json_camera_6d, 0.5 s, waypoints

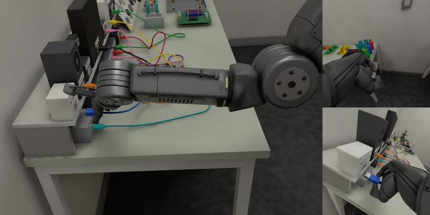R -154 22 746, -34 74 59, -3 -63 77, 2, tips 14 28 90, 16 48 91, 6 37 53, -9 36 47, -18 35 43. L 287 255 85, -19 47 86, 86 -34 38, 4, tips 15 -27 91, 15 -51 92, 6 -36 62, -8 -34 56, -18 -33 50. Base. Camera 1317, -6 -81 -58
{"right": {"position": [-0.154, 0.022, 0.746], "rotation": [-0.940, -0.243, -0.240, -0.035, -0.632, 0.775], "gripper": 0.002, "thumb": [0.014, 0.028, 0.090], "index": [0.016, 0.048, 0.091], "middle": [0.006, 0.037, 0.053], "ring": [-0.009, 0.036, 0.047], "little": [-0.018, 0.035, 0.043]}, "left": {"position": [0.287, 0.255, 0.085], "rotation": [-0.473, -0.815, 0.335, 0.859, -0.344, 0.379], "gripper": 0.004, "thumb": [0.015, -0.027, 0.091], "index": [0.015, -0.051, 0.092], "middle": [0.006, -0.036, 0.062], "ring": [-0.008, -0.034, 0.056], "little": [-0.018, -0.033, 0.050]}, "base": [0.000, 0.000, 0.000]}

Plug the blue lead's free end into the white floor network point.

{"right": {"position": [-0.159, 0.012, 0.749], "rotation": [-0.970, -0.219, -0.110, 0.044, -0.596, 0.802], "gripper": 0.000, "thumb": [0.018, 0.052, 0.074], "index": [0.021, 0.027, 0.074], "middle": [0.006, 0.037, 0.053], "ring": [-0.008, 0.035, 0.048], "little": [-0.018, 0.035, 0.043]}, "left": {"position": [0.288, 0.255, 0.085], "rotation": [-0.473, -0.815, 0.335, 0.859, -0.343, 0.379], "gripper": 0.004, "thumb": [0.015, -0.027, 0.091], "index": [0.015, -0.051, 0.092], "middle": [0.006, -0.036, 0.062], "ring": [-0.008, -0.034, 0.056], "little": [-0.018, -0.033, 0.050]}, "base": [0.000, 0.000, 0.000]}
